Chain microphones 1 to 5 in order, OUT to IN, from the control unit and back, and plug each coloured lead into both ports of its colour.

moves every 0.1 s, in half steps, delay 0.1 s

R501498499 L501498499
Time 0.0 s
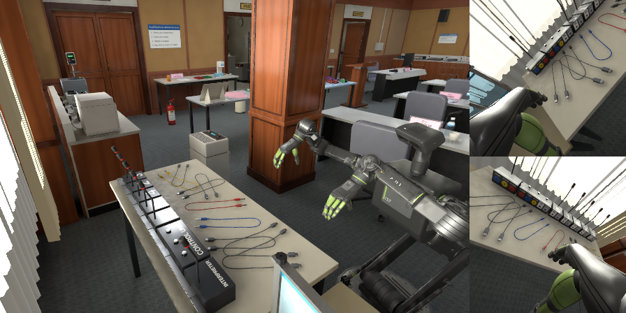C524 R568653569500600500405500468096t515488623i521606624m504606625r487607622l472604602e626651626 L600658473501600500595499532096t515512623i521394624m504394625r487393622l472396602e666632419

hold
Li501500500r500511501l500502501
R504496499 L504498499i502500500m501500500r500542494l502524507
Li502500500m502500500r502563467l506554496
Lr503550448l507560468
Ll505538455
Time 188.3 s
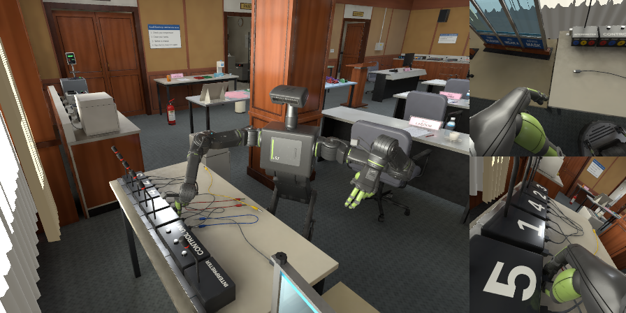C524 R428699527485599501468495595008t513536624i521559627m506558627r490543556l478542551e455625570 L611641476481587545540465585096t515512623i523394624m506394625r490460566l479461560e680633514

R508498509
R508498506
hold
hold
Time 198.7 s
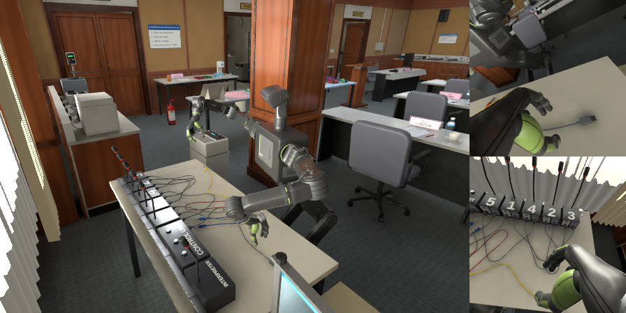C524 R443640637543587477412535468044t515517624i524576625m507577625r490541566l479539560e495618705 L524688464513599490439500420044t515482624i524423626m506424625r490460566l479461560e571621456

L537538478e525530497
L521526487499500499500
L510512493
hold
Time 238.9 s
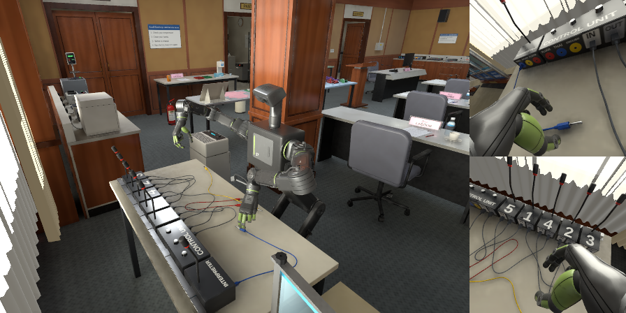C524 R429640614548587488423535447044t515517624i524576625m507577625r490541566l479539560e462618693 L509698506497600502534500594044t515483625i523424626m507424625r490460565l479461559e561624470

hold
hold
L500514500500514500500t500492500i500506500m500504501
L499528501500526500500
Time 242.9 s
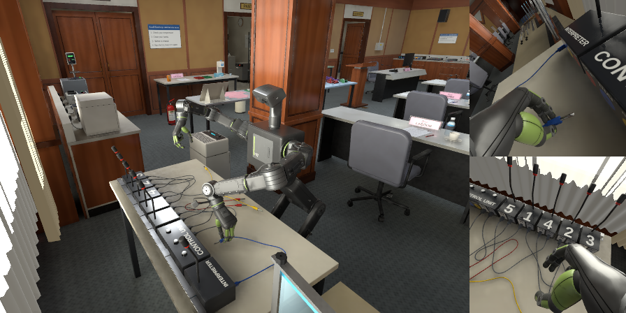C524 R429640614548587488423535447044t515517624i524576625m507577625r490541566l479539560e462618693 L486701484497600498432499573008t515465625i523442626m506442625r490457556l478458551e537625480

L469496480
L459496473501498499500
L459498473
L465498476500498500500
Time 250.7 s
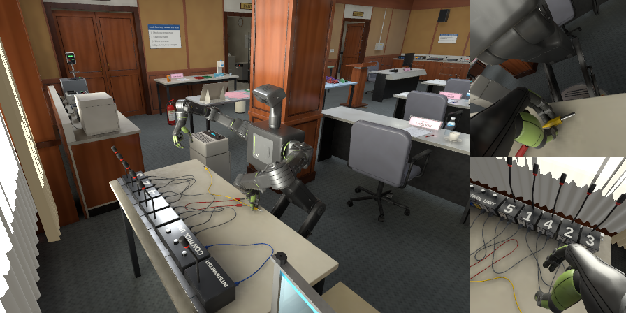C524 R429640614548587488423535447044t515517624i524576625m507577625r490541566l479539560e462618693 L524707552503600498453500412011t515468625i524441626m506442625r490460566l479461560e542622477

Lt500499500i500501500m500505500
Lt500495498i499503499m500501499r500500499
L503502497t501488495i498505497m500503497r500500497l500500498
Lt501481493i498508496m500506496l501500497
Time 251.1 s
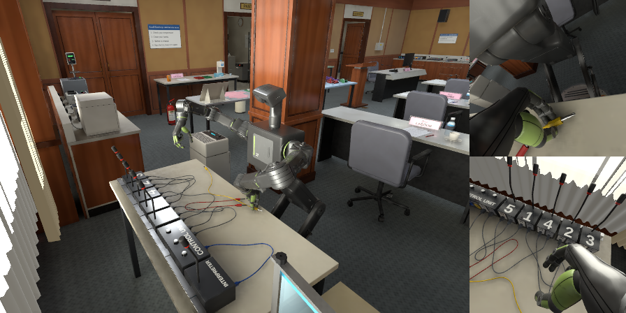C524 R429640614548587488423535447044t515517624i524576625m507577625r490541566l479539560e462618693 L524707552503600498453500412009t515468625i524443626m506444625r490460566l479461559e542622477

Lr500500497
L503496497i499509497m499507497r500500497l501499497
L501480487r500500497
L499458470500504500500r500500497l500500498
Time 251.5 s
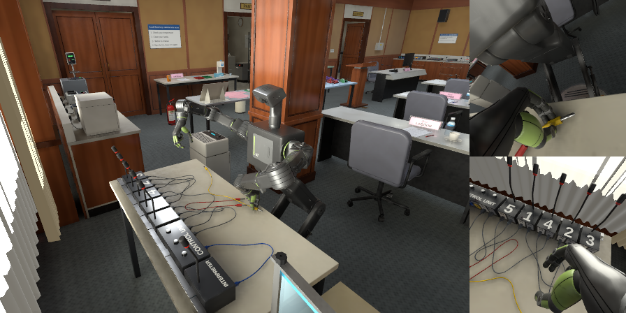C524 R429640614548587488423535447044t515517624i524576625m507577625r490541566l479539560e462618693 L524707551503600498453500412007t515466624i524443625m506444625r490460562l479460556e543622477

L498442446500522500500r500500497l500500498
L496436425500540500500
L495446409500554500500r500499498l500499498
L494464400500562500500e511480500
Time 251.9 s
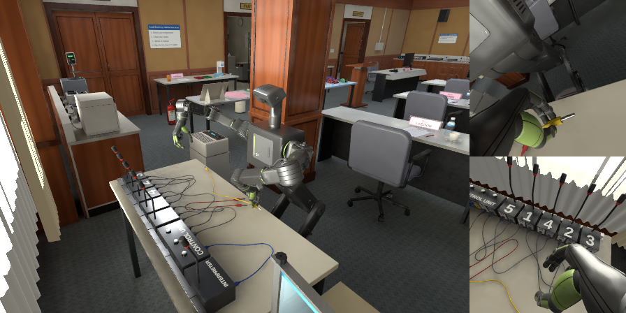C524 R429640614548587488423535447044t515517624i524576625m507577625r490541566l479539560e462618693 L523695538502600498436500423007t515466624i524444625m506444625r490460559l479460553e550617474

L492482392499566499500e504486501
L492492390499568499500r500499499l500499499e501494501
L494498391499568499500e504498499
L494500388497568500500e509494497
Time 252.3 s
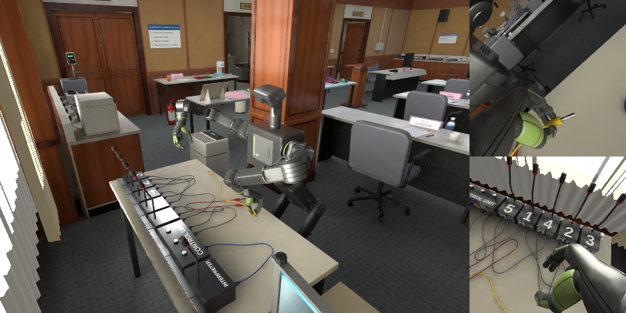C524 R429640614548587488423535447044t515517624i524576625m507577625r490541566l479539560e462618693 L520691513501600498405500468007t515466624i524444625m506444625r490459557l478458552e553614474

L494502388497566500500r499499499l500500499e513494496
L494500388497566500500e516496496
L494500388497568500500e524496493
L492500390499566501500e527496493
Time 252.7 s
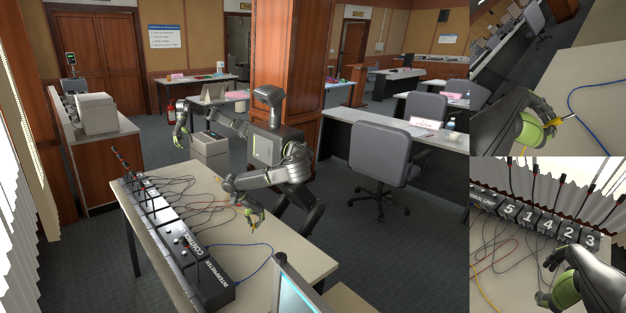C524 R429640614548587488423535447044t515517624i524576625m507577625r490541566l479539560e462618693 L519691492499600497401500511007t515466624i524444625m506444625r490458556l478458551e556613473

L489504390499566501500e531496492
L489508390499568501500e534500492
L484516392497566500500e527504493
L479522399497562500500e530518490
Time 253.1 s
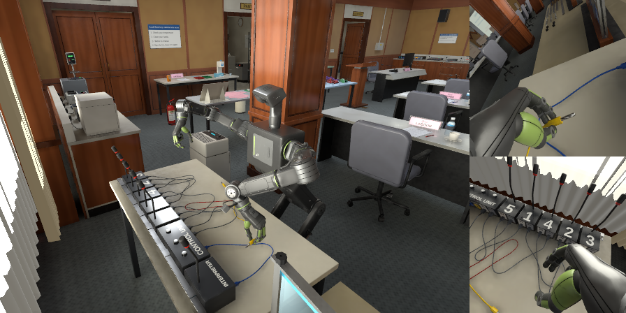C524 R429640614548587488423535447044t515517624i524576625m507577625r490541566l479539560e462618693 L516693468498600498417499556007t515466624i524444625m506444625r490458556l478458551e563613471

L475528412499542501500e516532490
L475532426497520503500e497534494
L481528446e492528497
L486520466e490526499
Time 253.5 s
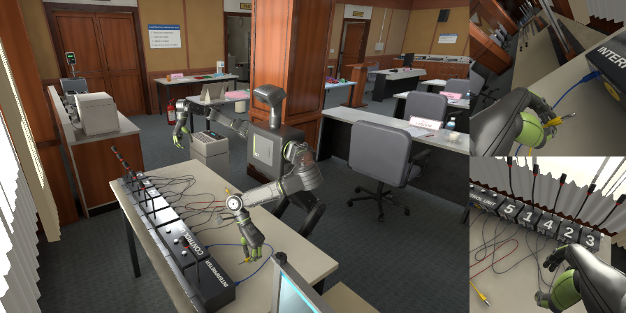C524 R429640614548587488423535447044t515517624i524576625m507577625r490541566l479539560e462618693 L511699450497600498434499575007t515466624i524444625m506444625r490458556l478458551e566618470

L492510483e496518499
hold
hold
hold
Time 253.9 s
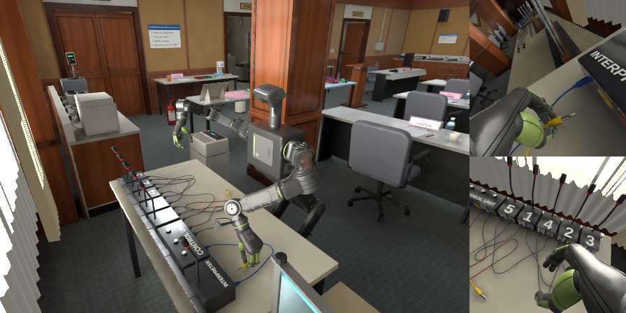C524 R429640614548587488423535447044t515517624i524576625m507577625r490541566l479539560e462618693 L509701447496600497434500576007t515466624i524444625m506444625r490458556l478458551e565622469

hold
hold
L487496490
L472494480
L462494476501498499500
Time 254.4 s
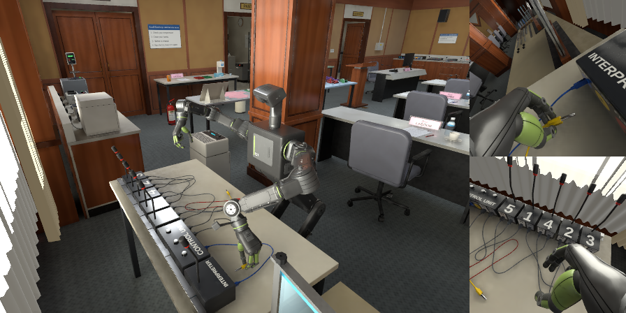C524 R429640614548587488423535447044t515517624i524576625m507577625r490541566l479539560e462618693 L506700445496600497434500576007t515466624i524444625m506444625r490458556l478458551e562622470

L459496473
L465498476
L473498481
L483496489499500501500
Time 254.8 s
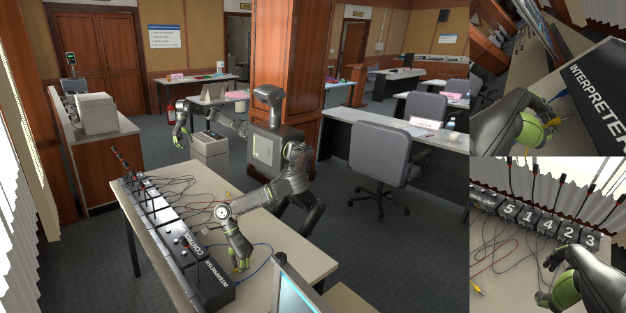C524 R429640614548587488423535447044t515517624i524576625m507577625r490541566l479539560e462618693 L499700440497600498434500575007t515466624i524444625m506444625r490458556l478458551e555623472

L492496491
L494498494
L494500494
L493500496
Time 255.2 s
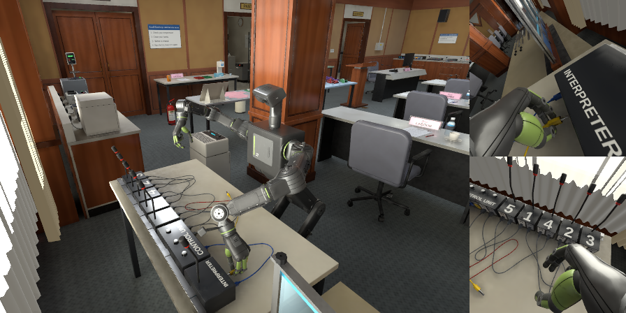C524 R429640614548587488423535447044t515517624i524576625m507577625r490541566l479539560e462618693 L497700438497600498434500575007t515466624i525444625m506444625r490458556l478458551e552624473

L493498496
hold
hold
hold
L494498497t503471488i496515494m499512494l501500501
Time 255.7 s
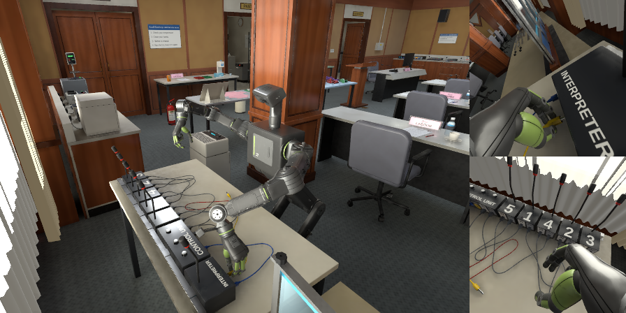C524 R429640614548587488423535447044t515517624i524576625m507577625r490541566l479539560e462618693 L495700438497600498434500575007t515466624i525443625m506444625r490458556l478458551e551625473

L487498493t506457475i494522489m499520488r500499501
L483498491t508454471i494525487m499522486r500499500
L482498490t508454471m499523486
L482500493i493526487l500500499
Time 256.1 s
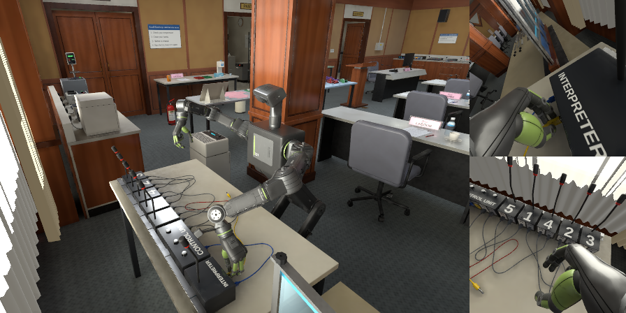C524 R429640614548587488423535447044t515517624i524576625m507577625r490541566l479539560e462618693 L493700437497600498433500575005t514464624i525444625m505444624r490457557l478458552e548625474

L477498491t509454471m498524486
L473498490t509454470i494527486
L469498486
L472502486
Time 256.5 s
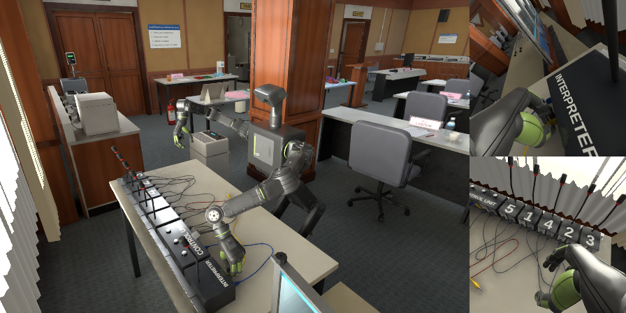C524 R430640614547587488423535447044t515517624i524576625m507577625r490541566l479539560e462618693 L491700435498600498433500574005t514463623i523443626m506444625r490457556l478458551e544627476

L472500491
L472500491
L475500491
L489500494
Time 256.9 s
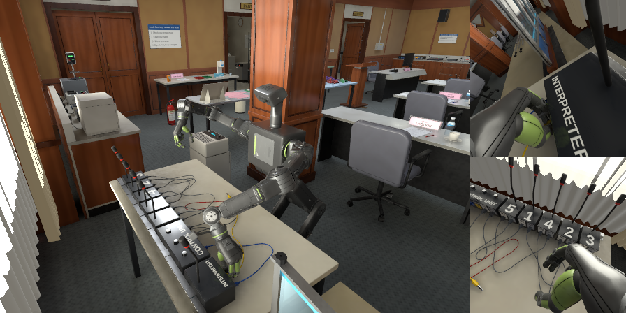C524 R430640615547587488423535447044t515517624i524576625m507577625r490541566l479539560e462618693 L490700435499600498432501574005t513463623i523443626m506444625r490457556l478458551e542628477

L503498497
L507500501
L507500504
L506498503
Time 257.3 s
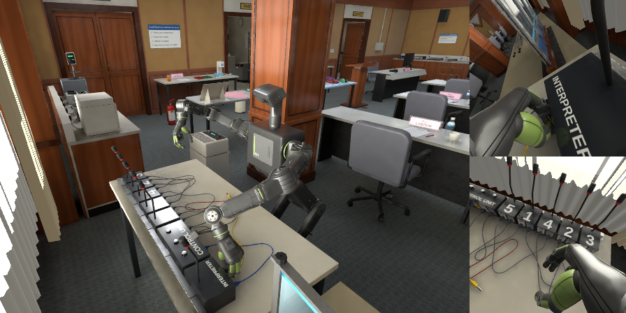C524 R429640614548587488423535447044t515517624i524576625m507577625r490541566l479539560e462618693 L491700435497600498434500575005t514463623i524443626m506444625r490457556l478458551e545626475

hold
hold
L507500504
L508500506
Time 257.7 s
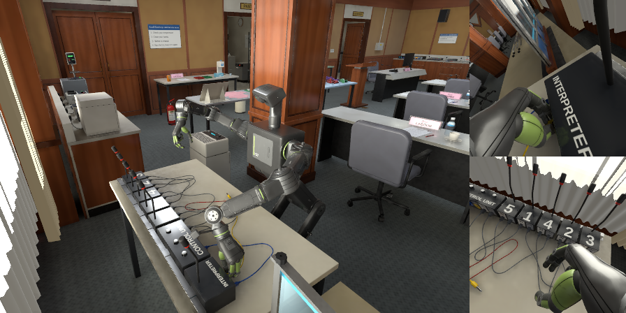C524 R429640614548587488423535447044t515517624i524576625m507577625r490541566l479539560e462618693 L491700435497600497434500575005t515463623i524443626m507444625r490457556l478458551e547626475

hold
L510500504
hold
hold
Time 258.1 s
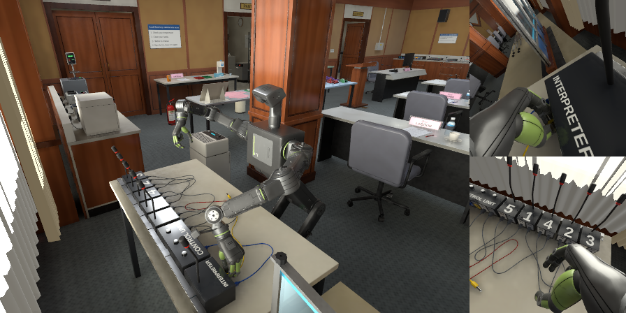C524 R429640614548587488423535447044t515517624i524576625m507577625r490541566l479539560e462618693 L491700435496600497434500575005t515463624i524443626m507445625r490457556l478458551e547626474

L506500503t506457474i495524488m498521487l500500501
L500500500t503479490i498508495m499505495r500501502l501501503
Lt500508500i501488500m500486500r500502506l501502507
L504496501t500519501i501482500m500480501r500502508l500502505
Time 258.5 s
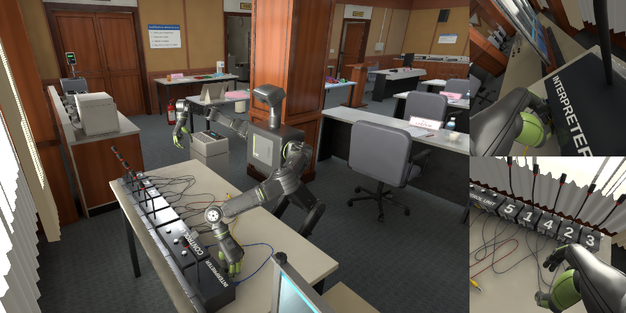C524 R429640614548587488423535447044t515517624i524576625m507577625r490541566l479539560e462618693 L491700435497600498434500575006t515463623i524442625m506443624r490458558l478459553e547626475

L511476506t500523501i501481500m500480501
L515456516500502500500t500515501i499489500m500490501r500501503l500500502
L520442545500514500500t500505500i499497500m500498500r500500502
L521442575500526500500t500499500l501500502
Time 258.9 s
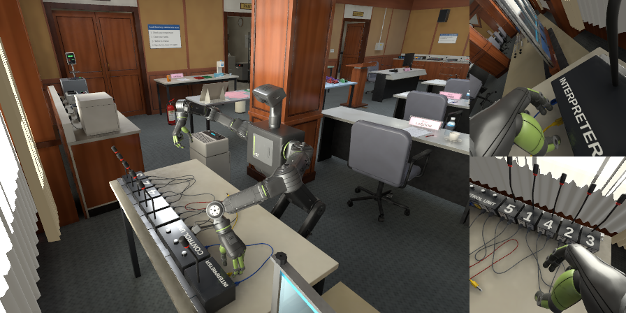C524 R429640614548587488423535447044t515517624i524576625m507577625r490541566l479539560e462618693 L493694438497600497435500576047t515484624i524422625m506422626r490460565l478461558e549623474

L515460601500538500500
L508484613501544499500
L502496619501548499500e513478501
L501498617503548500500
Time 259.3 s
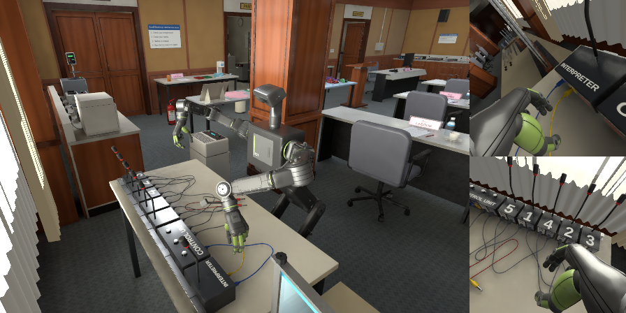C524 R429640614548587488423535447044t515517624i524576625m507577625r490541566l479539560e462618693 L495687463496600498464501593044t515483624i524423626m506423625r490460566l479461559e559614472

L502498619503548500500
L502498619501548499500
L502498619500548500500
L502498619500546500500
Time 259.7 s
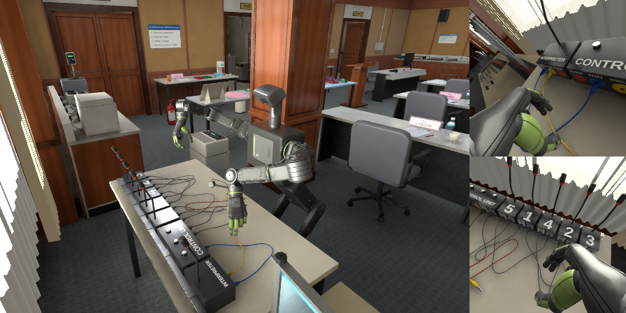C524 R429640614548587488423535447044t515517624i524576625m507577625r490541566l479539560e462618693 L495687489496600499500501600044t515483624i524423626m506424625r490460566l479461559e556612474

L502498616501546499500
L503498617503548500500e448486527
L503498617503548500500
L502496613500546500500
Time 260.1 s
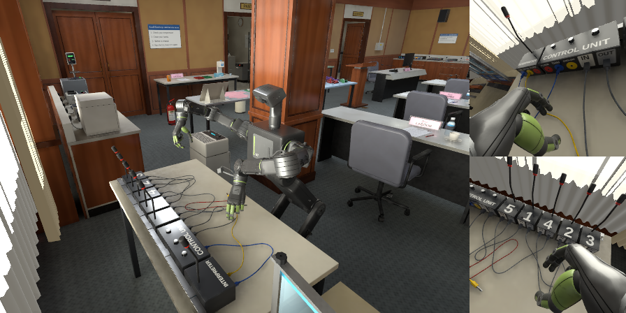C524 R429640614548587488423535447044t515517624i524576625m507577625r490541566l479539560e462618693 L495687515497600501535500594044t515483624i524423626m506424625r490460566l479461559e544609479

L502498602500536500500
L504498583503524500500
L504500564503512500500
L501498544
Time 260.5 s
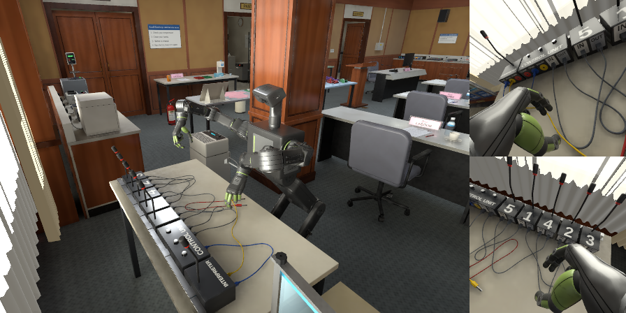C524 R429641614548587488423535447044t515517624i524576625m507577625r490541566l479539560e462618693 L495687533498600502552500585044t515483624i524423626m506424625r490460566l479461559e534609486

L503498523
L503498506500500500500
hold
hold
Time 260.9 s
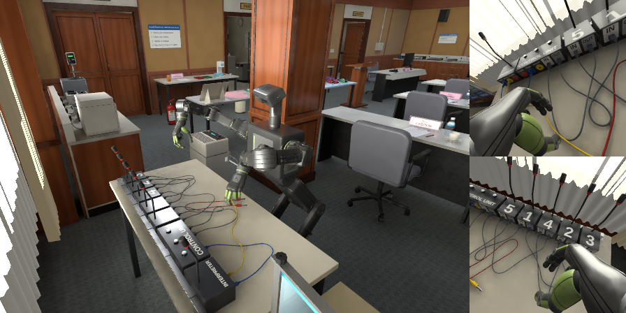C524 R429640614548587488423535447044t515517624i524576625m507577625r490541566l479539560e462618693 L495687537497600502553500585044t515483624i524423626m506424625r490460566l479461559e528610490

hold
B500500499
B498501492
B495502480
B492503465
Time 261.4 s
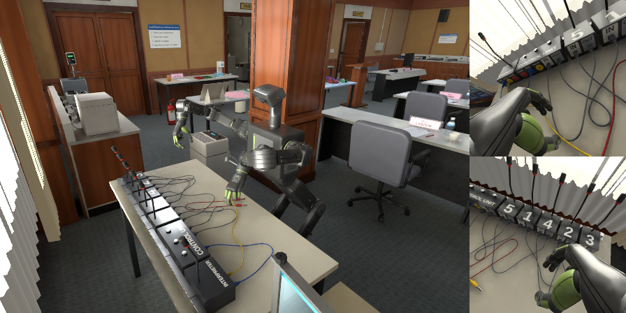C524 R429641615548587488422535448044t515517624i524576625m507577625r490541566l479539560e463618694 L495687538498600502553500585044t515483624i524423626m506424625r490460566l479461559e528610490

B489505452
B486506441
B484507434
B483507429
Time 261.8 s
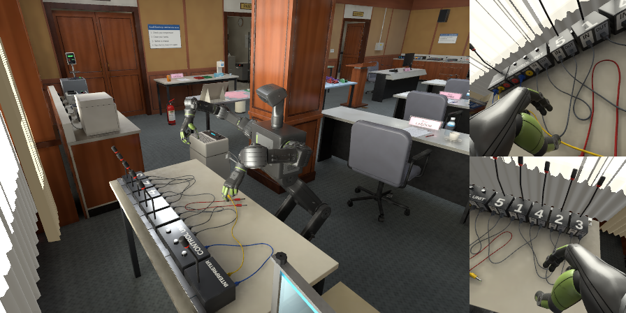C524 R438640633546587481416535459044t515517624i524576625m507577625r490541566l479539560e482618707 L492687548498600502564500577044t515483624i524423626m506424625r490460566l479461559e518609496

B483508427
B484507430
B485507435
B486506441
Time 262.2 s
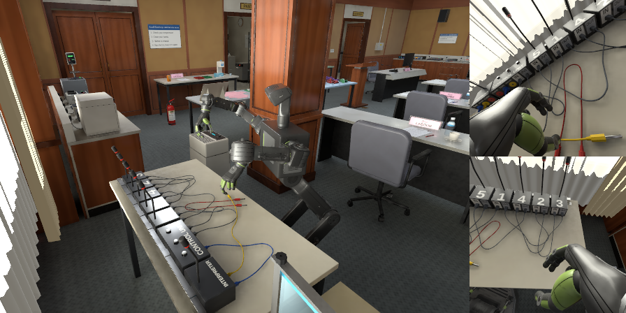C524 R456640659540587472409535478044t515517624i524576625m507577625r490541566l479539560e514618721 L491687564498600503579500561044t515483624i524423626m506424625r490460566l479461559e505609507

B489505452
B492503464
B495502479
hold
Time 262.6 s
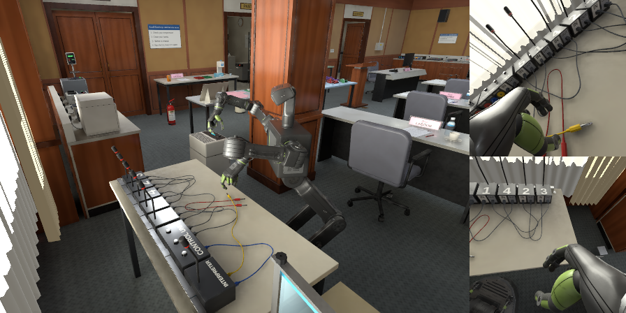C524 R472640674535587466407535492044t515517624i524576625m507577625r490541566l479539560e539618727 L492687575499600503588500548044t515483624i524423626m506424625r490460566l479461559e497610517

hold
L500526500 B500500500
L501552501
L506554503500502500500
